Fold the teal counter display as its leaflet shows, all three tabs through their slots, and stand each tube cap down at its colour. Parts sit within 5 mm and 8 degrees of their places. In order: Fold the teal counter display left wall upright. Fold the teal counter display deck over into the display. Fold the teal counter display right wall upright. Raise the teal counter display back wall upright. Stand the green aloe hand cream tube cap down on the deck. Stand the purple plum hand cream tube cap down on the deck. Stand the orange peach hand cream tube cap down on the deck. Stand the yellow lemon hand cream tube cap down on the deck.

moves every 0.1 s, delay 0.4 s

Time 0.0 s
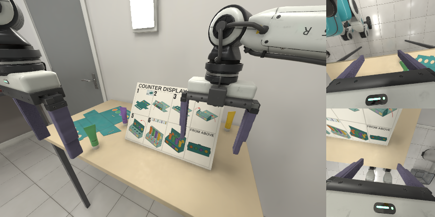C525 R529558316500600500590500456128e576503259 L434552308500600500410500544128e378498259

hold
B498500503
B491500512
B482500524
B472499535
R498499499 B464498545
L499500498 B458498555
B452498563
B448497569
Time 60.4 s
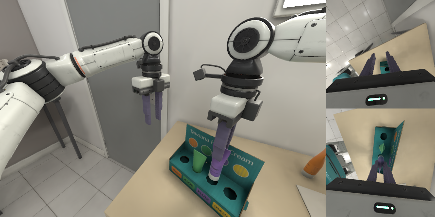C525 R536563310500600500574500567018e583499252 L489562352500600501573500568040e424516321

R500506500
hold
hold
hold
R500519500
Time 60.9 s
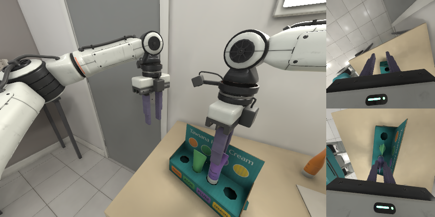C525 R535567310500600500574500568018e584500253 L489562352500600501573500568040e424515321

R500535500
R500529500
R500513500500500500514
R500504500
hold
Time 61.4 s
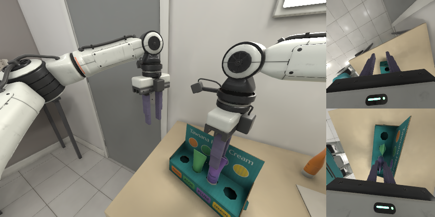C525 R535573310500600500574500568018e584501253 L489562352500600501573500568040e424515321

hold
hold
hold
hold
hold
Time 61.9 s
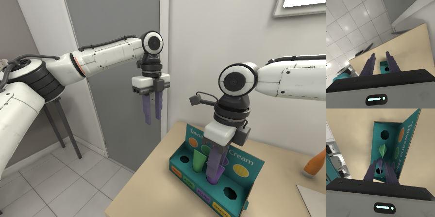C525 R535579310500600500574500568032e586505255 L489562352500600501573500568040e424515321

R500496500500500500508
R500479500e496489495
R500463500e493483493
R499471499
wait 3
R500500500
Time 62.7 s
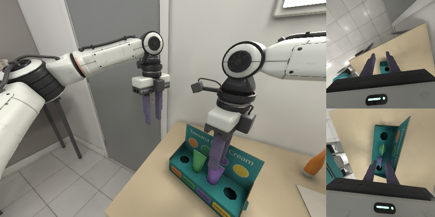C525 R535568310500600500574500567032e584500253 L489562352500600501573500568040e424516321

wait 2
R500498500 L500498500
R500493500e500493500 L500493500e501492500
R500486500e500485500 L500486500e500485500
R500480500e500480500 L500480500e500480500
R500476500e500478499 L500476500e501478500
R500474500e500478499 L500474500e502477500
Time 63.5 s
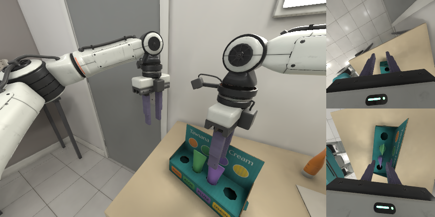C525 R535568310500600500574500568040e584499253 L489562352500600500573500568040e424514321

R500477500e500479500 L500477500e501478500
R500478500e500479500 L500479500e500479500
R500480500e500479500 L500480500e500479500
R500479500e500479500 L500479500e500479500
R500480500e500479500 L500479500e500479500
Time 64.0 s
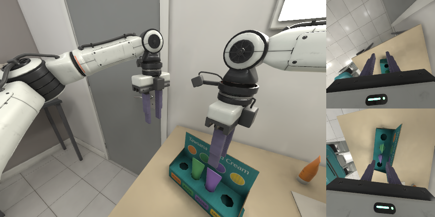C525 R535566310500600500574500568040e583499253 L489560352499600500573500568040e424514321

R500480500e500479500 L500480500e500479500
R500480500e500480500 L500481500e500480500
R500482500e500481500 L500482500e500481500
R500487500e501483501 L500487500e499483501
Re501490501 Le499491501
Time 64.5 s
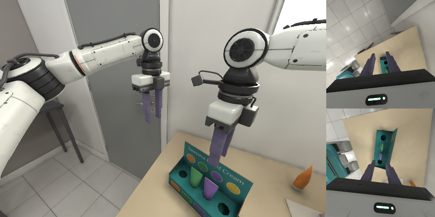C525 R535567310500600500574500568040e583499253 L489560352500600501573500568040e424514321

hold
L500500500
hold
hold
R521504506500490500500
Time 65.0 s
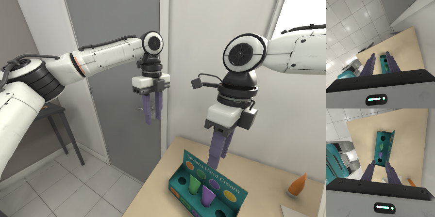C525 R535568310500600500574500568040e584500253 L489562352500600501573500568040e424515321

R543510513500480500500
R552513515500476500500
R551513515500476500500e521516495
R549512514500476500500e517515496
R549512515500476500500e515516497
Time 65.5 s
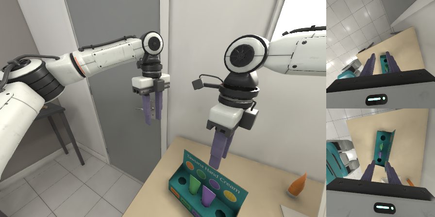C525 R539569311500600500569500572040e586502253 L489562352500600501573500568040e424515321

R550513515501477499500e513516498
R550512515501477499500e510516500
R550512514500476499500e507516501
R550512512500476500500e506514501
R551512507501476500500
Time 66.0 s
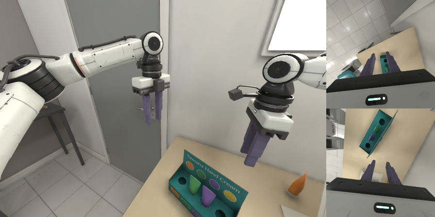C525 R569577320499600499527501596040e598514250 L489562352500600501573500568040e424515321

R551512501501476499500
R551512497501476499500
R552512496501476499500
R552512496501476499500
R550514496500477500500
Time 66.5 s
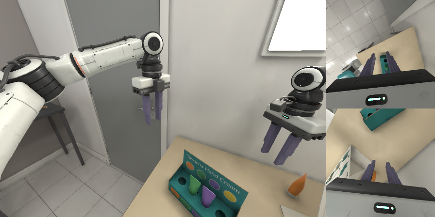C525 R597584325499600499482500598040e603522250 L489562352500600501573500568040e424515321

R540522497500482500500e498514505
R528527498500487499500e498512504
R515518499500493499500e499509502
R504506501501497499500
R500500501
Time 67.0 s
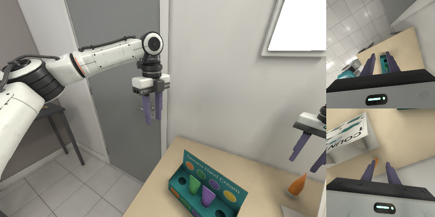C525 R625591322499600500442500582040e605530251 L489562352500600501573500568040e424516321

hold
hold
R500512501500501500500
R500525501
R500531501
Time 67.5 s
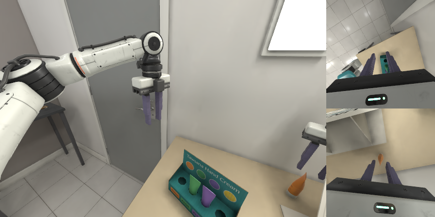C525 R630598322500600500435500576040e605532251 L489562352500600501573500568040e424515321

R500527501
R500516500
hold
R500500500
R499500500500500500474
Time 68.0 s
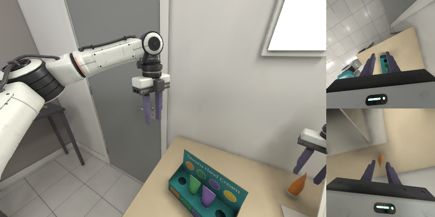C525 R630608322500600500435500576040e606538251 L489562352500600501573500568040e424515321

hold
hold
hold
hold
hold
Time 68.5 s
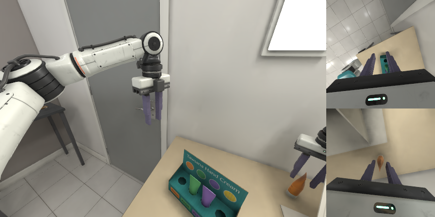C525 R630611322500600500435500576040e606539251 L489562352500600501573500568040e424515321

hold
R500500500500500500495
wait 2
R500477500
R499455500500501500500
R492450501500503500500e495474500
R482460501499507500500e495477498
R468471501499512500500e499480496
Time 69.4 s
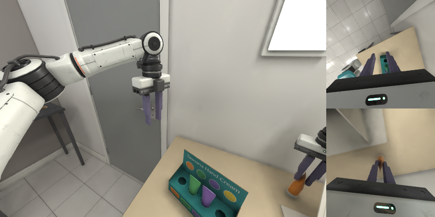C525 R630607322500600500435500576018e606537251 L489562352499600500573500568040e424515321

R456479502500517500500e501482494
R451482502500520500500
R449483502500520501500
R449484503500519501500
R449483503500520501500e489487506
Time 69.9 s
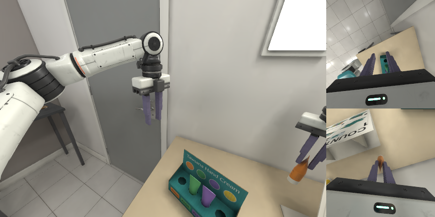C525 R620588323501600500447500585018e605527250 L489562352499600500573500568040e424515321

R449483503500520501500e485484508
R450483503500520501500e483485509
R450484503500520501500e481487511
R449484503499519500500e477488512
R450483503500519500500e475487512
